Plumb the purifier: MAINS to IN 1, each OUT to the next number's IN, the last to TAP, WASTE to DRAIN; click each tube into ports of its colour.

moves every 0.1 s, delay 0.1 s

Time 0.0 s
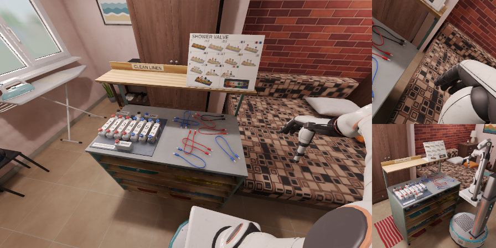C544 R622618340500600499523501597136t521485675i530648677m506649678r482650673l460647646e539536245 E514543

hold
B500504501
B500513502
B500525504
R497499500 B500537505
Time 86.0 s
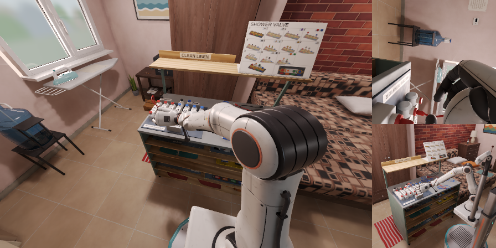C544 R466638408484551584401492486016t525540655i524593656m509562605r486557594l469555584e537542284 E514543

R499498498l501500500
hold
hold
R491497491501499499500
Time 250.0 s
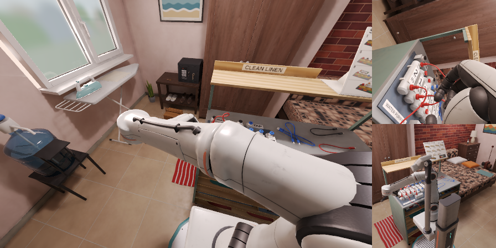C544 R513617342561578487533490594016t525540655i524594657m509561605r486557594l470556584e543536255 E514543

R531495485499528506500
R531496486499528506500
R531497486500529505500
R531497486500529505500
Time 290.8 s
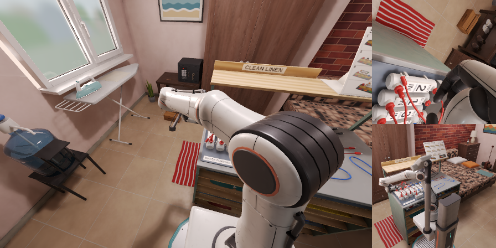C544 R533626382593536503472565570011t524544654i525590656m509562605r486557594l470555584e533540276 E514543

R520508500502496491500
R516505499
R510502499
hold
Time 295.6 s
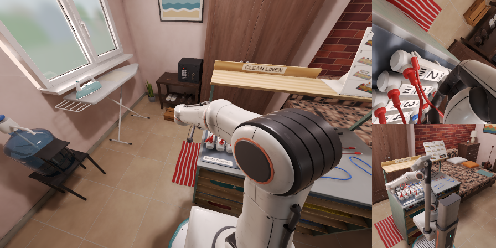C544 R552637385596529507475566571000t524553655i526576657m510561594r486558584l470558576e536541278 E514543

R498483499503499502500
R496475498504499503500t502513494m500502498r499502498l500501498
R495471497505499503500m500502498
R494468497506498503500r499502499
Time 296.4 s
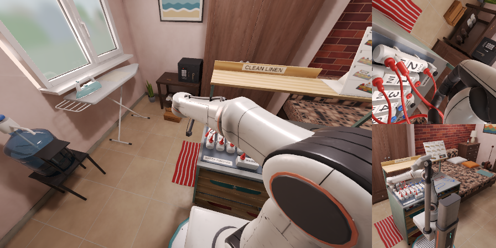C544 R547616384593535515468554578000t524553655i526575657m510564589r486561580l469559572e541537265 E514543

R495473488509498504500
R494473487509498504500
R494473488509498505500
R495473487509498505500
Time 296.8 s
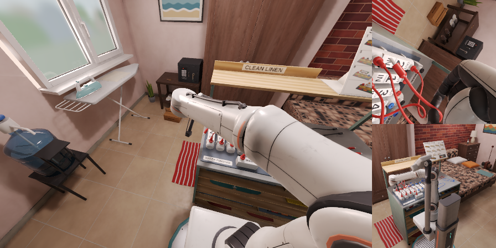C544 R544605380590538523461540583000t524553655i526575657m510564589r486561580l469559572e547535253 E514543

R495474486509498505500
R494477484510498505500
R493481481510498504500
R492490476509498504500
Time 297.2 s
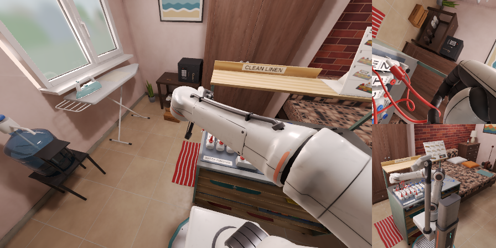C544 R540594373585541533455523586000t524553655i526575657m510564589r486561580l469559572e556537238 E514543

R492496474508498504500
R493499474507498504500
R495500478506499503500
R498501488503500502500
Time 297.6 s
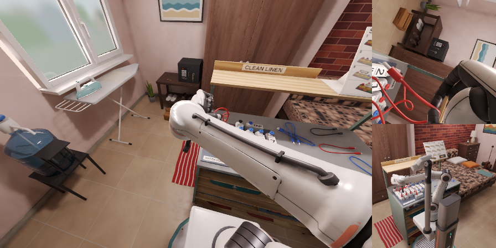C544 R537593364581541541451511587000t524553655i526575657m510564589r486561580l469559572e563539230 E514543

hold
R500500500
hold
R501499500
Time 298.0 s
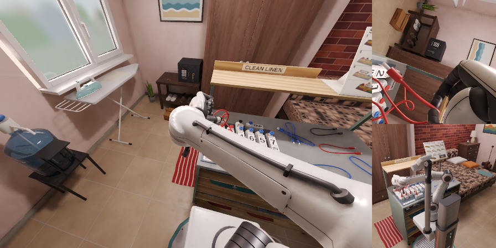C544 R536593362581542541451509587000t524553655i526575657m510564589r486561580l469559572e566540228 E514543

hold
R498501496501502499500
R494505491502504499500
R490510486503508498500
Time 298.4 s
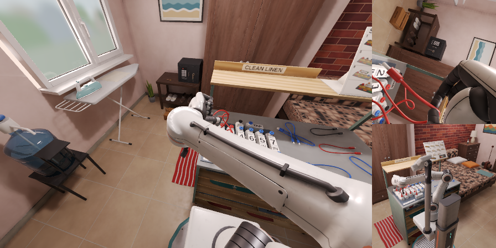C544 R535594360582541539454508588000t524553655i526575657m510564589r486561580l469559572e566540230 E514543

R487513482504511497500
R485515479505513496500
R484517477505514496500
R487522477504513496500
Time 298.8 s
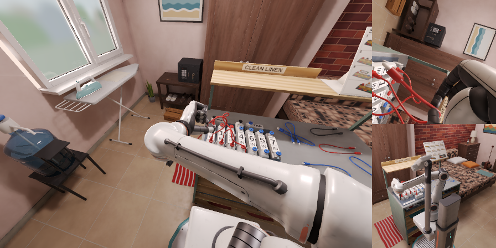C544 R529600351590535528470502595000t524553655i526575657m510564589r486561580l469559572e560537241 E514543

R491528478503511497500
R495533479503509497500
R497535480502508497500
R498536480502508498500
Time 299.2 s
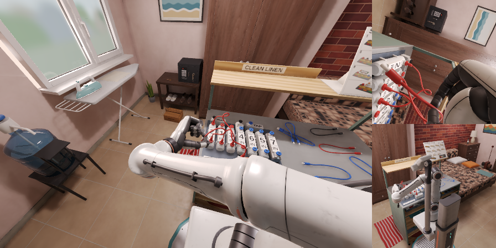C544 R526612341594530518482498598000t524553655i526575657m510564589r486561580l469559572e549535250 E514543

R498535481502508499500
R500535482502507499500
R502536483501506499500
R506536486501505499500
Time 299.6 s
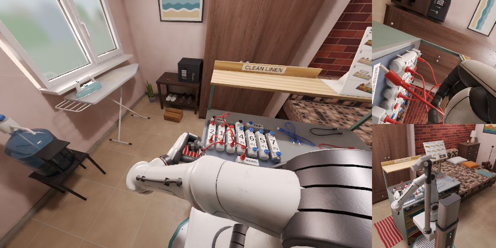C544 R526626334596527511491495599000t524553655i526575657m510564589r486561580l469559572e539536256 E514543

R510537489
R511537491500503500500
R512537491500503500500
R510537493
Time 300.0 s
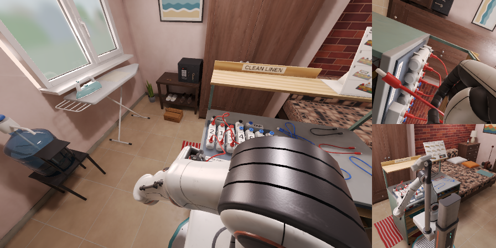C544 R530644328597525505496493600000t524553655i526575657m510564589r486561580l469559572e523540264 E514543

R510538495500501501500
R508537498
R506535501
R505530501
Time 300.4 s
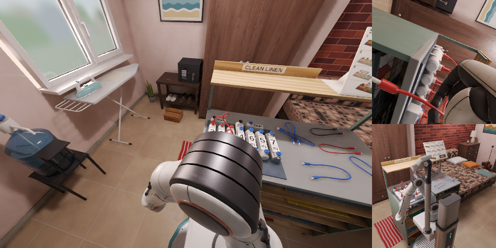C544 R533659327597525505497493600000t524553655i526575657m510564589r486561580l469559572e513545269 E514543

R504523501
R503514500
R502505500500500501500
hold
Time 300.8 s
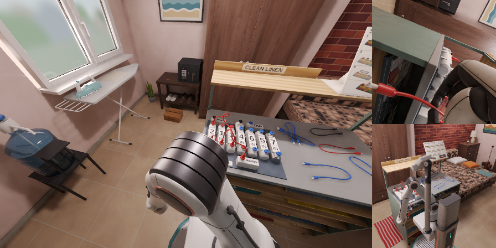C544 R535667327597525504497493600000t524553655i526575657m510564589r486561580l469559572e505550275 E514543

hold
hold
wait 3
R500500500
hold
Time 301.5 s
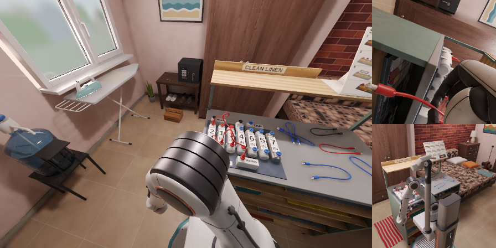C544 R534667327597526504497493600000t524553655i526575657m510564589r486561580l469559572e505550275 E514543

hold
hold
Rt501512494i502489494
Rt501504497i501498497m500500503r500498503l501498503
Rt500494499i499510499m499499507r500495506l501498505
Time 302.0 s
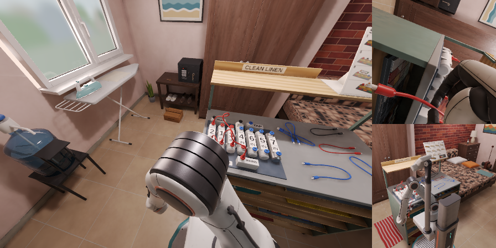C544 R534667327597526504497493600000t524553655i526575657m510564589r486561580l469559572e505550275 E514543

Rt500487500i498517499m499498514r500498509l501497510
Rt500486501i497517500r500499506l501498509
Rt500492500i499509500r500500504
Rt500498500m500500503r500500503
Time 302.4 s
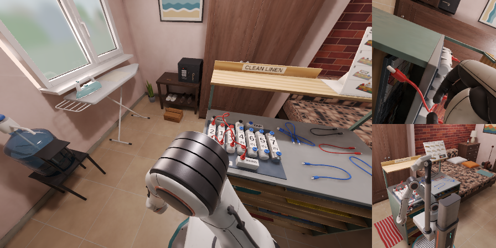C544 R534667327597526504497493600013t524542655i525591656m509562602r486558588l470556582e505550275 E514543

Rm500500502r500500503l500500501
R500499500i500499500r500500503
R495498500m500500501
R487496499r500499502
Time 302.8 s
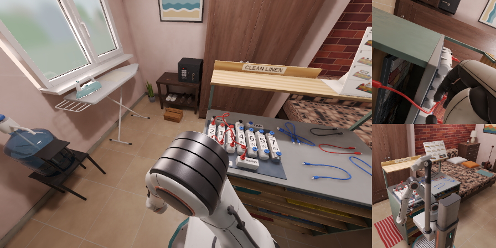C544 R534667327597526504497493600016t524540655i525594656m509562605r486558592l470556584e505550275 E514543

R479494498
R474492498r500500501
R472492499
R472492499
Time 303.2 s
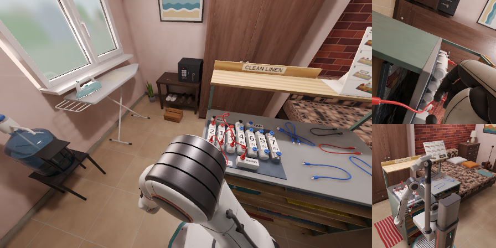C544 R524664327596526505497493600016t524540655i525593656m509562605r486557594l470556584e503551272 E514543

R473492499
R477493498
R487496499
hold
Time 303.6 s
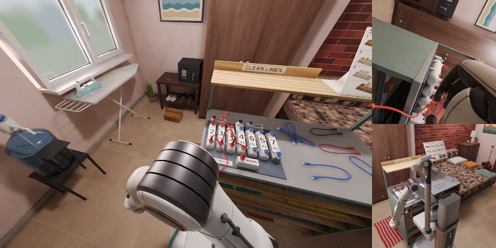C544 R514662327597526505497493600016t524540655i525593656m509562605r486557594l470556584e501552271 E514543

hold
hold
hold
B493502500
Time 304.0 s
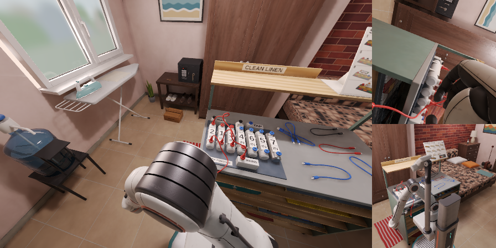C544 R513662327597526504497493600016t524540655i525593656m509562605r486557594l470556584e500552271 E514543

B480507500
B465513500
B456517500
B454517500
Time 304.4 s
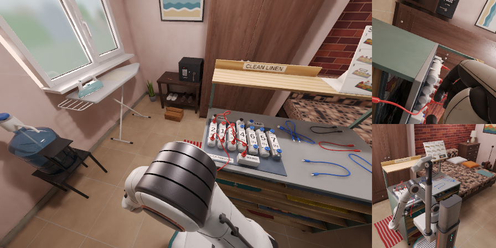C544 R513662326596526504498493600016t524540655i525593656m509562605r486557594l470556584e500552270 E513543

B459515500
B471510500
B487504500
R502500502
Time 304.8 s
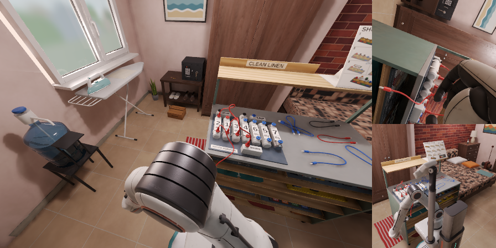C544 R513661327597526505497493600016t524540655i525593656m509562605r486557594l470556584e501552272 E514543

hold
hold
hold
hold
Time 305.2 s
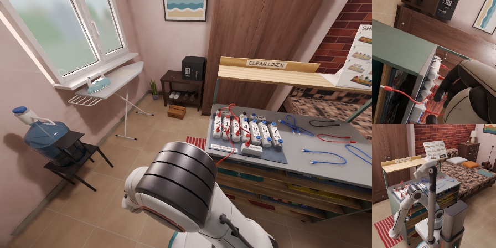C544 R513661326597526505497493600016t524540655i525593656m509562605r486557594l470556584e500552271 E514543

hold
R502493491500506501500
R503486482500512503500
R505481476500519505500
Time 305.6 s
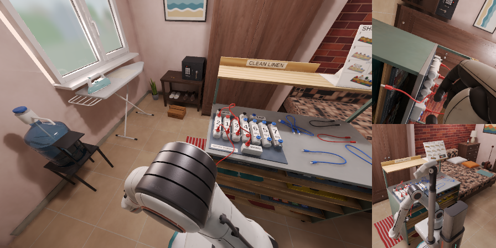C544 R513660324596527499503493600016t524540655i525593656m509562605r486557594l470556584e502550270 E514543

R506478472500524505500
R505478472500527505500
R506479473500529505500
R507480475500529505500
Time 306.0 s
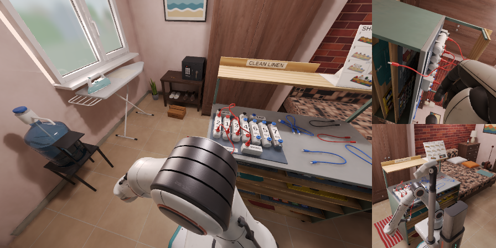C544 R515652312590534471533494594016t524540655i525593656m509562605r486557594l470556584e507547270 E514543

R508481477501529504500
R510482478501530503500
R512484479501530503500
R516485481501530503500
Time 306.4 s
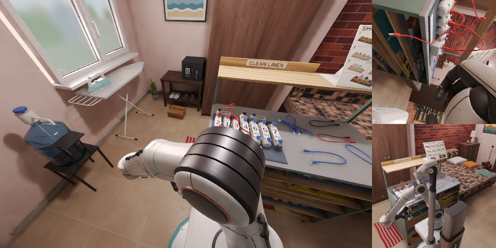C544 R517644298563542435573496568016t524540655i525593656m509562605r486557594l470556584e518543273 E514543

R519486484501530502500
R522489487502530502500
R524491490502530502500
R527493493501530501500
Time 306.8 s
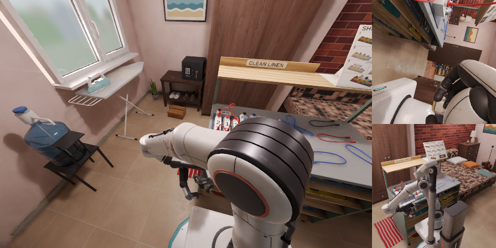C544 R522639291531547417594499535016t524540655i525593656m509562605r486557594l470556584e527540272 E514543

R528496497501529501500
R528498499501529501500
R527498500501529500500
R528500501501529500500
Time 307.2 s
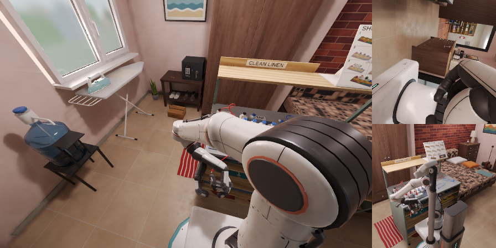C544 R531637289486549414599502485016t524540655i525593656m509562605r486557594l470556584e540538271 E514543

R527501503501529500500
R527502505501529499500
R526504506501528499500
R524505507501528499500
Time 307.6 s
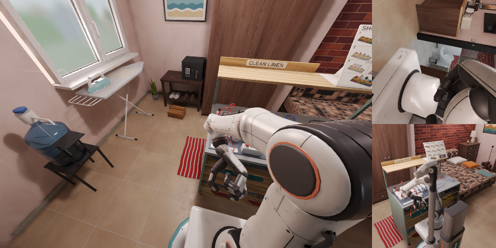C544 R539638291453550427585503447016t524540655i525593656m509562605r486557594l470556584e546538271 E514543

R523505508500528499500
R522506509500528500500
R521508511500529500500
R520509512499529500500
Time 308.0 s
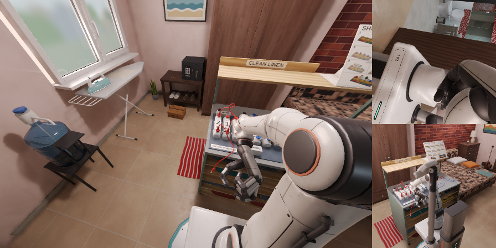C544 R548641297424550459549503413016t524540655i525593656m509562605r486557594l470556584e556539274 E514543

R518509513499528500500
R517510514500528500500
R516511515499529500500
R515512516499529500500
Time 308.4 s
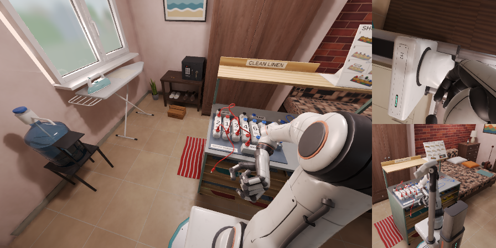C544 R554645304414549489514502401016t524540655i525593656m509562605r486557594l470556584e562540276 E514543

R514512517499529501500
R513513518499529501500
R513514519499529501500
R513515520499529502500
